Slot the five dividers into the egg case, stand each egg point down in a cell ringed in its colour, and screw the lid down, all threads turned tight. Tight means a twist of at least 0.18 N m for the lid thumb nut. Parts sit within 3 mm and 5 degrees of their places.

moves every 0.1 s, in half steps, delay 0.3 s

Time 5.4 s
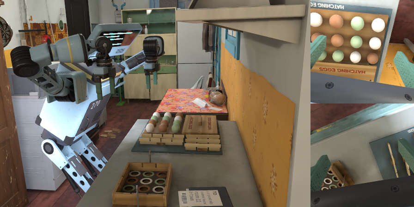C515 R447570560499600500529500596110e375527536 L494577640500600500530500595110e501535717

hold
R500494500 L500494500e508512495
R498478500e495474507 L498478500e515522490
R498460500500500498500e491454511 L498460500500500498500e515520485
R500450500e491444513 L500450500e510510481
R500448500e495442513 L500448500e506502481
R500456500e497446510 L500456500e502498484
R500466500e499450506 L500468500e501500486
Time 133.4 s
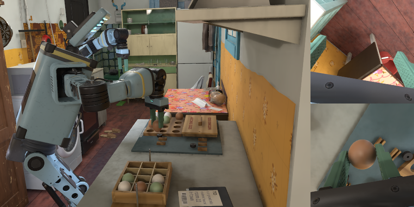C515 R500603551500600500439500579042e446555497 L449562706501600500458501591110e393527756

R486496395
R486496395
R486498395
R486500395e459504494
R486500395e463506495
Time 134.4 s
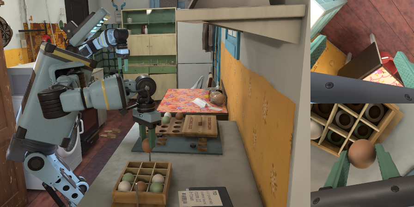C515 R492602494501600501439500579042e416557489 L449562706501600500458501591110e393527756

R493528452
R498528480498500502500
R502514496
hold
R500500502
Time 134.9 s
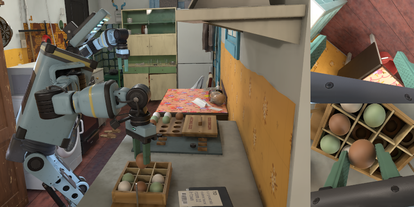C515 R488606472501600501439500579042e414557489 L449562706500600500458500591110e393528756

hold
R500500500500500498500
R500504500498500496500
R500510502497500492500
R500520502495500490500
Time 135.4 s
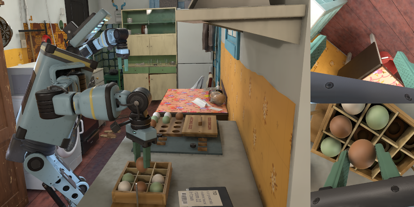C515 R489608471500600500439500579042e414557489 L449562706500600500458500591110e393527755

R500532500495500490500
R500542498
R500544500500500498500
R500536500
R500524500
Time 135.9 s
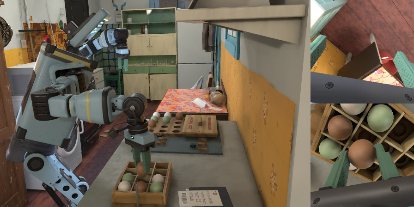C515 R488614472507600496440507579042e410558489 L449562706500600500458501591110e393527755

hold
R500502500498500500512
hold
R500500500500500500500
hold
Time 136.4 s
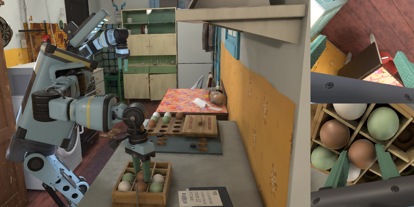C515 R489621471507600496440507579042e410559489 L449562706500600500458500591110e393527756

hold
hold
hold
R500488500e496508500
R500472502e498506500
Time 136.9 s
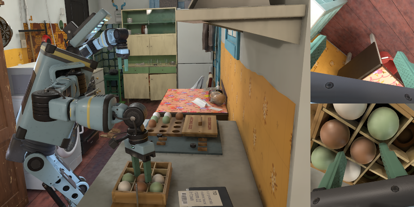C515 R489621471507600496440508579054e410559489 L449562706500600500458500591110e393527756

R503450514
R507438531
R516450561
R522474586
R526492600502500502500
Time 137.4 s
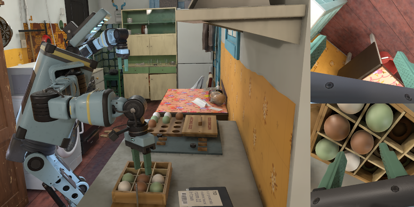C515 R489613473508600496440508579054e409559489 L449562706500600500458500591110e393527756

R524500604e530500501
R522500604502500502500e536504503
R518500605e541500504
R516500605e549500507
R516500605502500502500
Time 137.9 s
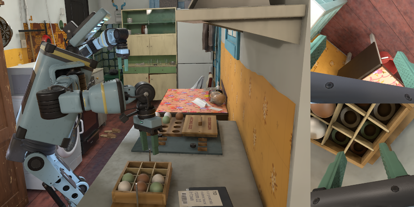C515 R495607498507600496440507579054e415557489 L449562706501600500458500591110e393527755

R512500605
R510500606502500502500
R508500606
R506502606
R504500606502500502500
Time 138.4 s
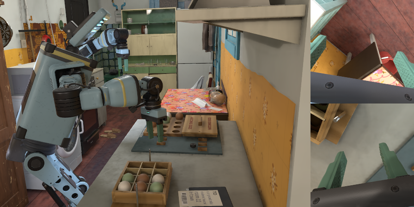C515 R499607526505600497440505580054e428557491 L449562706500600500458500591110e393527756

R502500606
R500500606
R496500607502498502500
R494500607
R492502607502500502500e574496555
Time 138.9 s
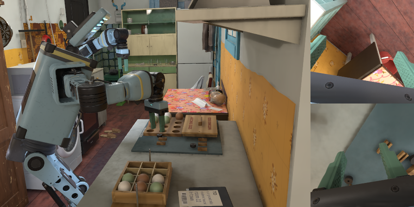C515 R501607555504600498440504580054e447555497 L449562706500600500458500591110e393527755

R490500605e573490565
R490498605e569490568
R486500606502500502500
R484500606
R482500604502500502500
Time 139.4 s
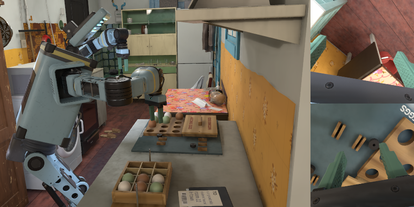C515 R499607584502600498440503580054e468555512 L449562706500600500458500591110e393527755

R480504602
R481516592e540500581
R483528576
R490532545502500500500
R496530517
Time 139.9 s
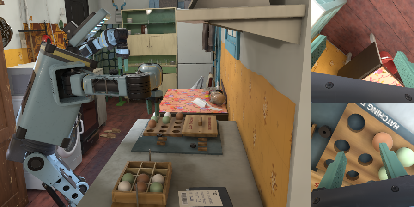C515 R495608612501600499440501580054e484554534 L449562706500600500458500591110e393527755

R500518502
hold
hold
hold
R500510498
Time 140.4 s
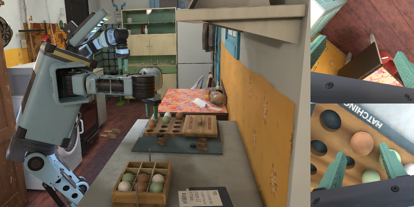C515 R493615620501600500440501580054e489557544 L449562706500600500458500591110e393527756

R500520496
R500530496
R500536500
R500532500
R500524500
R500514500
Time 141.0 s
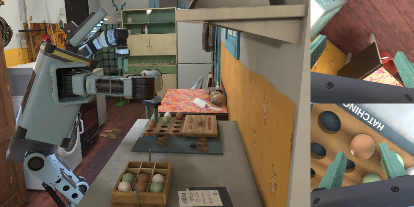C515 R493618620501600500440500580054e488558544 L449562706501600500458500591110e393527756

hold
hold
R500500500500500500485
hold
hold
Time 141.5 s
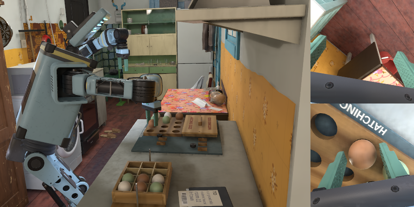C515 R493624620501600500440500580054e488561544 L449562706501600500458500591110e393527756

hold
R500498500
R500488500500500500496
R500474500
R500462500
R500454500e500474498
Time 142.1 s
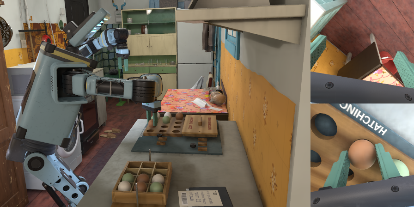C515 R493624620501600500440500580042e488561544 L449562706500600500458500591110e393527756

R500448500e500470498
R501442494
R507438469
R517438442
R522460415500500502500
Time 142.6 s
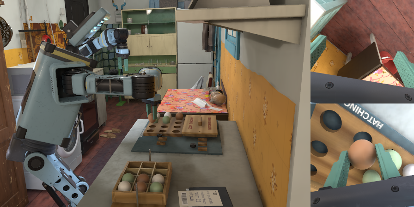C515 R493613620501600500440500580042e488556543 L449562706501600500458501591110e393527755

R524486397
R521500389
R519500390
R515498390
R510500391498500500500
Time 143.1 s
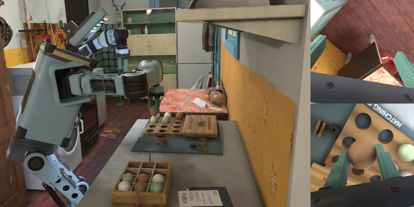C515 R497602603500600500439500580042e481553528 L449562706501600500458501591110e393527756

R505500389
R503500389
R499500390
R493500390
R489498389e419508456
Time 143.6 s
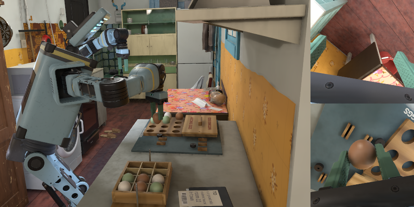C515 R500602573500600500439500579042e462555507 L449562706501600500458501591110e393527756

R487498389e422514461
R481500391
R477500392
R472502392
R470498394
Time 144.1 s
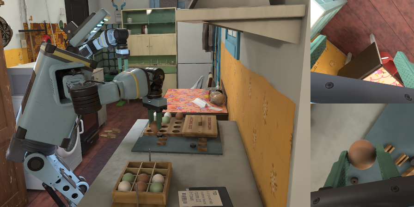C515 R498602543500600500439500579042e439556494 L449562706500600500458501591110e393527756

R466498395e433510490
R462500395e437512494
R458500398e435508496
R456502400e444506499
R457510410
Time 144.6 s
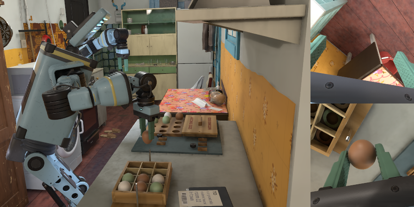C515 R490602514501600501439500579042e418558489 L449562706501600500458501591110e393527756

R462518423
R477526450
R490530479498500502500
R500518496
R500506502
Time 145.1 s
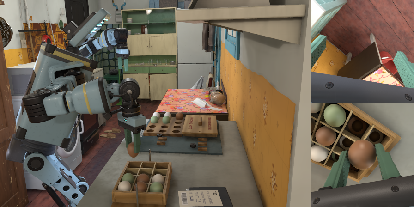C515 R479604489501600501439500579042e403560489 L449562706501600500458501591110e393527756

R500500502
hold
R500502500
R500514500
R500530500e494510501
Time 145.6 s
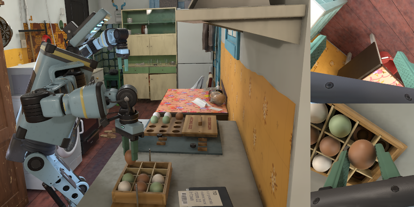C515 R478608486500600500439500579042e401560489 L449562706500600500458500591110e393527756

R498546500e494514501
R500554500e494510501
R500546500e496506500
R500530500e502510502
R500512500e496502500
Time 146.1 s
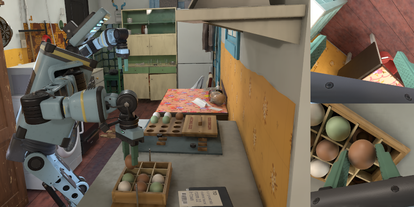C515 R477614486500600500439500579042e401562489 L449562706501600500458501591110e393527755

R498502500500500500512e498502500
R500500500500500498500
hold
hold
hold
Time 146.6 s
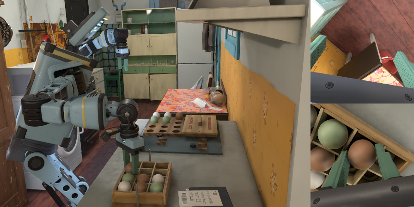C515 R478621486500600500439500579047e401563489 L449561706501600500458501591110e392526755

hold
R500486500
R502470502
R505448514
R509434529
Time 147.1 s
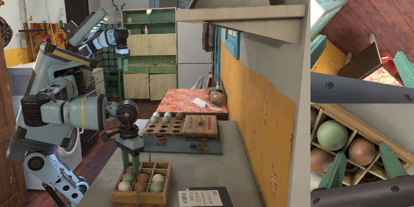C515 R477621486501600500439500579054e400563489 L449562706500600500458500591110e393527756

R520448558e522496498
R529474588e540500498
R534490601e552500499
R534498603
R532500601
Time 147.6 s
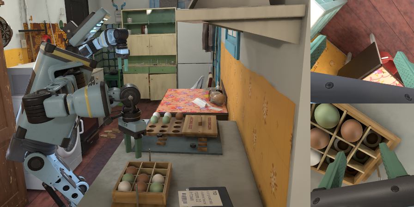C515 R480608495501600500439500579054e403561489 L449562706500600500458500591110e393527756

R530500604
R530500604
R530502604
R528500604
R526500604
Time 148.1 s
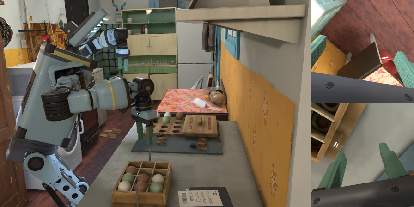C515 R489607523500600500439500579054e419559489 L449562706501600500458500591110e393527755

R526500606
R524500606
R524500604
R522500604502500498500
R522500606e584488558
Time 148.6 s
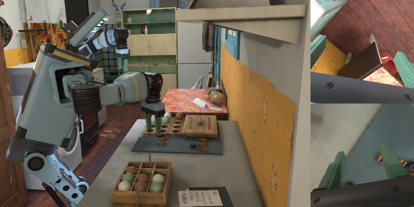C515 R497607552500600500439500580054e442556495 L449562706500600500458500591110e393527755

R522500606
R520498607
R518502605
R518500607
R516500607e561490589
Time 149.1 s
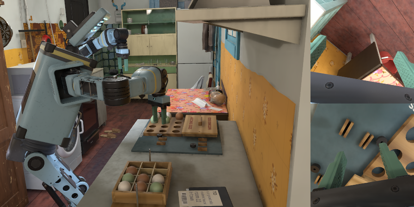C515 R503607580500600500439500580054e466554510 L449562706501600500458500591110e393527755

R514500607e553488591
R514498605e545490592
R514500605
R512504603
R511516595
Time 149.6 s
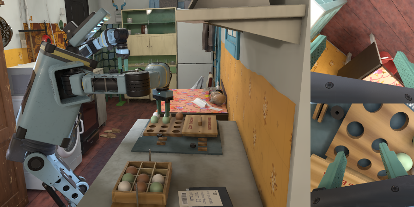C515 R508607609500600500439500580054e484552533 L449562706501600500458500591110e393527756

R509528577
R504534546
R502530516
R502518502
hold
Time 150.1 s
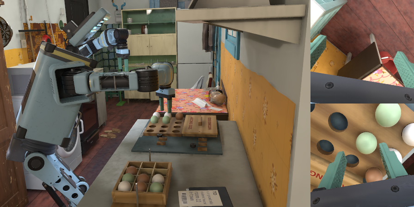C515 R512611633500600500439500580054e492553558 L449562706500600500458500591110e393527756

hold
hold
R500510500
R500522500e500502500
R500532500
R500532500
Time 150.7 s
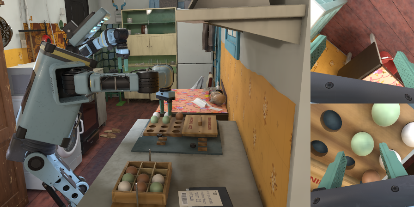C515 R512615634501600500439500580054e493555560 L449562706501600500458501591110e393527756

R500532500
R500524500
R500514500
hold
hold
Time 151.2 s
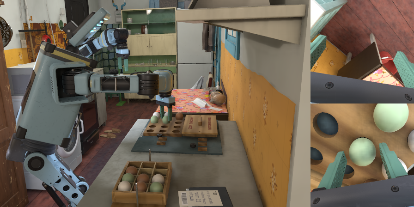C515 R512623634500600500439500580054e493558561 L449562706500600500458500591110e393527756

R500500500500500500485
hold
hold
hold
R500498500
R500486500500500500496
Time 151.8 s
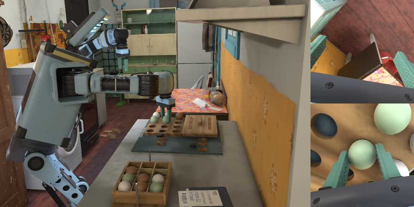C515 R512624634500600500439500580042e493559561 L449562706501600500458500591110e393527756

R500474500
R500464500
R500458498
R499452494
R498450484
R497460450e491476453
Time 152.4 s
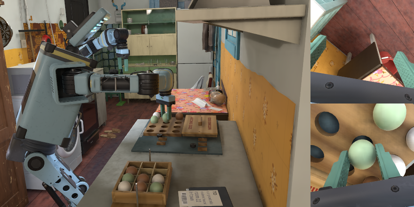C515 R512619634501600500439500580042e493557560 L449562706500600500458500591110e393527756

R498470416
R496482398
R496490392
R496494392
R494494392
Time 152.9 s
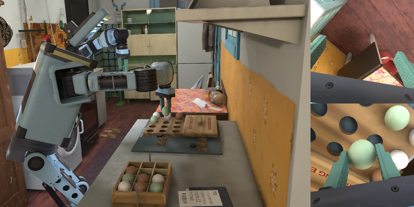C515 R511608624501600500439500580042e490551550 L449562706500600500458501591110e393527756

R494494392e447498411
R495494390e444500419
R496492392e441504425
R496492392e437506432
R496494392
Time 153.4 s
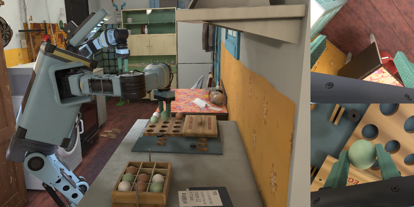C515 R509606595501600501439500579042e478552524 L449562706500600500458501591110e393527756

R495494390
R493494390
R494494392498500500500
R496494392
R495492390
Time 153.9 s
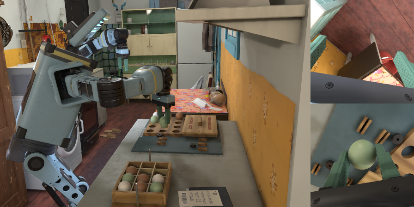C515 R508604565501600501439500579042e460554505 L449562706501600500458501591110e393527756

R494492392
R494494392e445510475
R494496392e452514481
R494498392
R494498392498500502500
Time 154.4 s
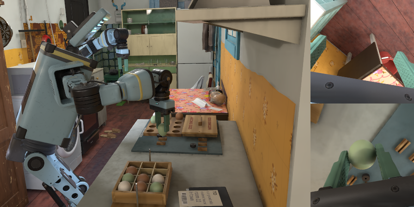C515 R506602536501600500439500579042e441556495 L449562706501600500458501591110e393527756

R494500392
R494500392
R496500394e483504496
R495510402e488508497
R496522418
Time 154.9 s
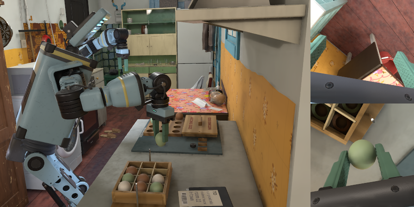C515 R504602506500600500439500579042e430558491 L449562706501600500458501591110e393527756

R499528450
R498528480
R500516496
hold
hold
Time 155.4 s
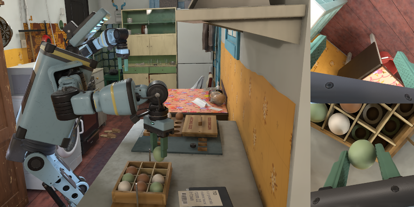C515 R503606483500600500439500579042e427559490 L449562706501600500458501591110e393527756

R500508502
R502520502502500500500
R500534500
R500544498
R500544498
